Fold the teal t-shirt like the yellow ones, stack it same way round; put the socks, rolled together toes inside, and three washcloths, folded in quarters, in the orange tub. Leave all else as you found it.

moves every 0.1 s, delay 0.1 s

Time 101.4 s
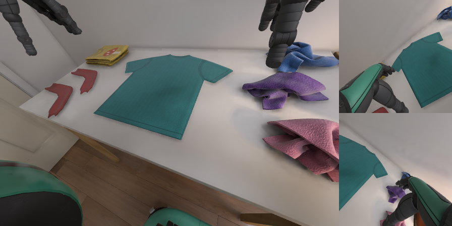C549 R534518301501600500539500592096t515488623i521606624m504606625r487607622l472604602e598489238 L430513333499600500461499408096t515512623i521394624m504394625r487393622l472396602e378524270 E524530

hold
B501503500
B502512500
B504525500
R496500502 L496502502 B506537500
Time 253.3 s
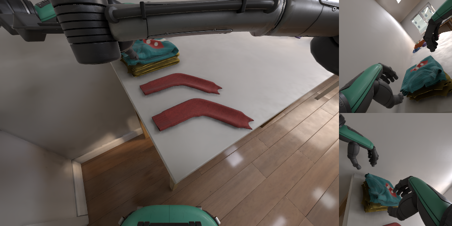C554 R478536340501585552501448585040t515519625i521575626m504574625r488575622l472576609e562509292 L441538367541579545446561442040t515481624i521426625m504425625r487425621l472423609e391556261 E500532

R530495503491497500500e532500494 L509494497498499502500
R531498504492497500500e534500492 L510497498498499502500
R532499505493497500500e533502491 L512497499498498502500
R534499505493497500500e534503489 L514498500498498502500
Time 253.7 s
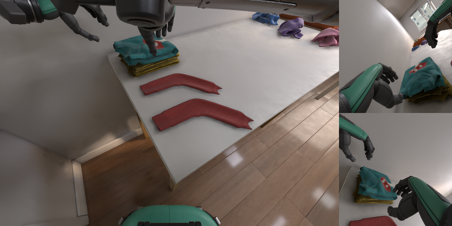C554 R489535341500591543498457590040t515519625i521575626m504574625r488575622l472576609e575509290 L444536366538582543445557439040t515481624i521426625m504425625r487425621l472423609e391553263 E500532

R535500506493497500500 L516498501498499501500
R535499507494497499500 L518498502498499501500
R535500507493496499500 L519498503498499502500
R535500507493496500500 L521499504498499502500
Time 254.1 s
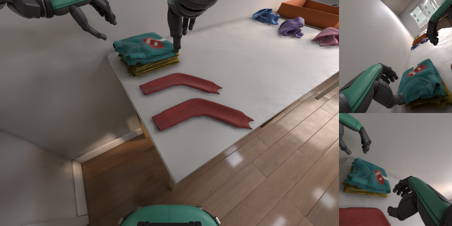C554 R506535344498595533493467594040t515519625i521575626m504574625r488575622l472577609e589511285 L452535366535585541445553435040t515481624i521426625m504425625r487425621l472423609e393552266 E500532

R535500508494497500500 L521499505498499502500
R534500508494498499500e522503485 L521499505498499501500
R532500508494498499500e518500486 L521499505499499501500
R531500508494497500500 L521499506499499501500
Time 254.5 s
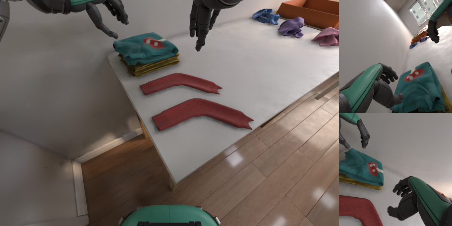C554 R521535347498597523488477597040t515519625i521575626m504574625r488575622l472576609e600514278 L460535368532587539445550433040t515481624i521426625m504425625r487425621l472423609e397551271 E500532

R529501508495497500500 L520500506499499501500
R527501508496498500500 L519499506499499501500
R523501507496498500500 L517499505499499501500e509494509
R519500505496498500500 L514499504499499501500
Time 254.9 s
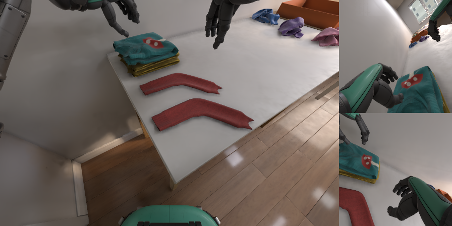C554 R533536350497599516484484597040t515519625i521575626m504574625r488575622l472577609e606515273 L469535371530588537445548431040t515481624i521426625m504425625r487425621l472423609e402550276 E500532

R512500503 L508499502
R504500501
hold
hold
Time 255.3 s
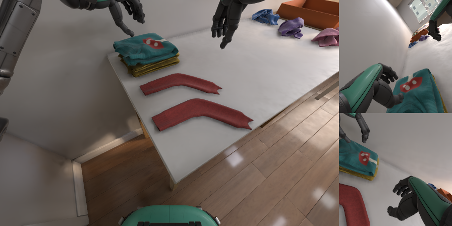C554 R537536351497599513483486598040t515519625i521575626m504574625r488575622l472576609e608516271 L472535372529588537446547431040t515481624i521426625m504425625r487425621l472423609e404548279 E500532

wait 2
Lt504498501i500496500
Lt527485499i501480500m500487503r500495501l500499500
Lt548464487i503459493m500462501r499480501l497491499
Lt548444469i505443478m500440490r498459496l493477494
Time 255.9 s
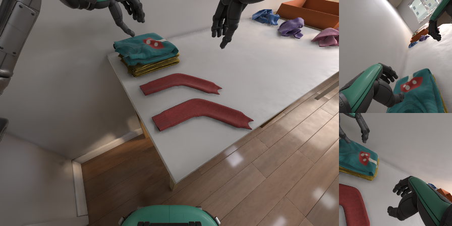C554 R537536351497599514483486598040t515519625i521575626m504574625r488575622l472577609e608516271 L472535372529588537446547431042t523478625i521420626m504423626r487424622l472423609e404548279 E500532

Lt523436456i504456477m500441479r496446483l490467486
Lt495447461m500464481r497457481l491466480
Lt486469476i501492492m500485489l495480486
Lt492488491i501493493m500492492r499490492
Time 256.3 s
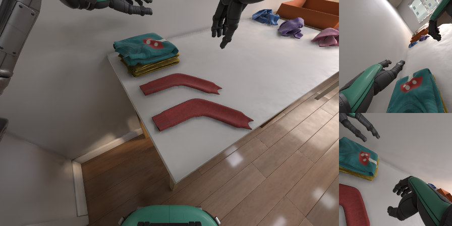C554 R537536351497599514483486598040t515519625i521575626m504574625r488575622l472577609e608516271 L472535372529588537446547431035t569410583i526363604m504355611r484369610l463390597e404548279 E500532

Lt493496499m500494493r499492492l499495494
L501503500
L502509500t496498500i500499498
L503516501i500499498
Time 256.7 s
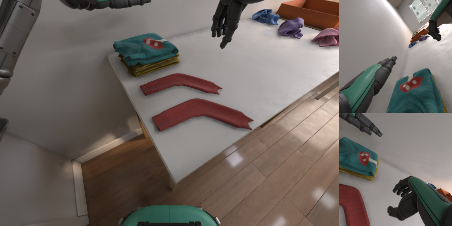C554 R537536351497599514483486598040t515519625i521575626m504574625r488575622l472577609e608516272 L472535372529588537446547431030t557397575i527356597m504348603r482356599l460378586e404548279 E500532

L504520501t501500499i500499499
L505523501t499500500i500501501
L506524501t501500500
L506526501t499500500i500501501
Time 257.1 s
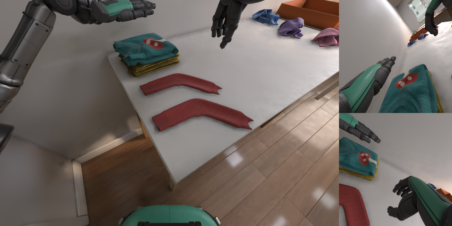C554 R537536351497599514483486598040t515519625i521575626m504574625r488575622l472577609e608516271 L473543373529588537446547431030t556396574i527355595m504347602r482355597l460377585e405552277 E500532

L506526502500501500500
L505525502
L505524501
L504521501
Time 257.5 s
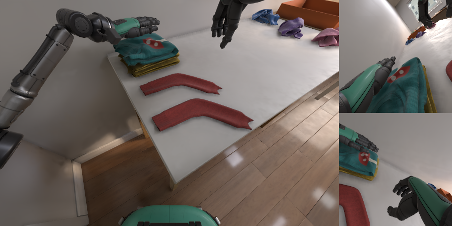C554 R537536351497599514483486598040t515519625i521575626m504574625r488575622l472576609e608516271 L476555374529588537445547431029t555396574i527356597m504347602r482355597l460377585e406557275 E500532

L504518501
L503512501
hold
hold
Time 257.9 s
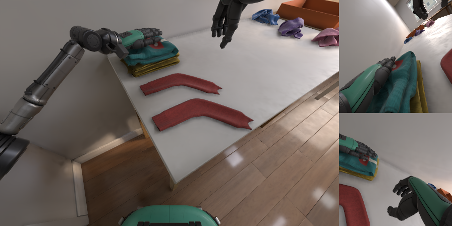C554 R537536351497599514483486598040t515519625i521575626m504574625r488575622l472577609e608516271 L478563374529588537445547431029t555396574i527356597m504347602r482355597l460377585e407560274 E500532

hold
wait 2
L500502499
L500504499
L500505500
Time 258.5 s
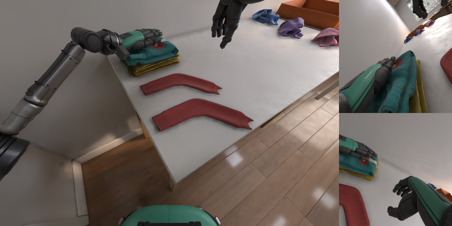C554 R537536351497599514483486598040t515519625i521575626m504574625r488575622l472577609e608516271 L478564374529588537445547431029t555396574i527356597m504347602r482355597l460377585e407561274 E500532

L500505500
L500505499
L500505499
L500505500
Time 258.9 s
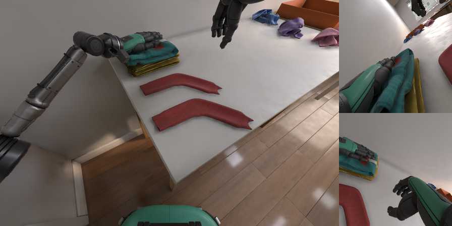C554 R537536351497599514483486598040t515519625i521575626m504574625r488575622l472576609e608516271 L478566374529588537445547431029t555396574i527356597m504347602r482355597l460377585e407561273 E500532

L500505500
L500505500
L500505500
L500505500
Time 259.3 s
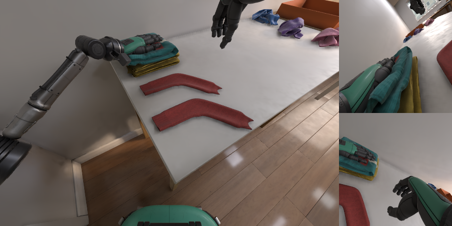C554 R537536351497599514483486598040t515519625i521575626m504574625r488575622l472576609e608516271 L478568374529588537445547431029t555396574i527356597m504347602r482355597l460377585e407562273 E500532

L500505499t501500500
L500505499
L500506500
L500507500
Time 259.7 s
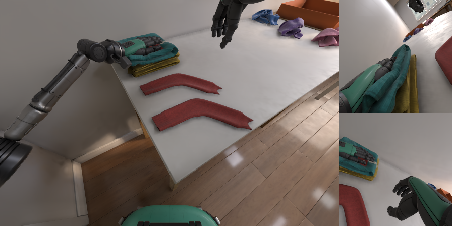C554 R537536351497599514483486598040t515519625i521575626m504574625r488575622l472577609e608516272 L478570374529588537445547431030t556396574i527356597m504347602r482355597l460377585e407563272 E500532

L500507500
L500509500
L500500500t500500501l500500501
Lm501500501
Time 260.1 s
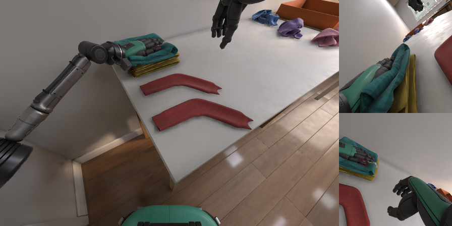C553 R537536351497599514483486598040t515519625i521575626m504574625r488575622l472577609e608516272 L478571374530588537445547431029t556396574i527356597m504347601r482355597l460377584e407564272 E500532

Lr500501501
Lt501501501
Lt500500501l500499499
Lm500501500
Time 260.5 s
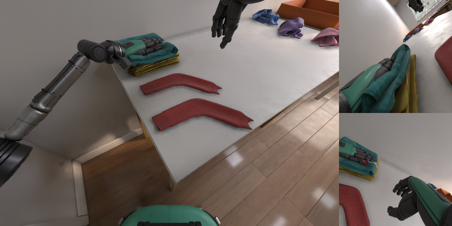C554 R537536351497599514483486598040t515519625i521575626m504574625r488575622l472577609e608516272 L478570374529588537445547431030t556396575i527356597m505346602r482355597l460377585e407563272 E500532

Lt501500500
Lt498499500
Lt499500500
Lt498499500l500501500
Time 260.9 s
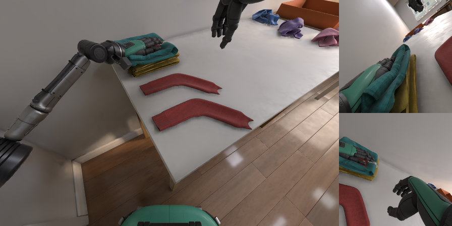C554 R537536351497599514483486598040t515519625i521575626m504574625r488575622l472577609e608516272 L478570374529588537445547431030t556396575i527356597m505347602r482355597l460376584e407563272 E500532

hold
Ll500502501
Lt501500500
hold
L500503500499499501500t499500500r501500500l500500501
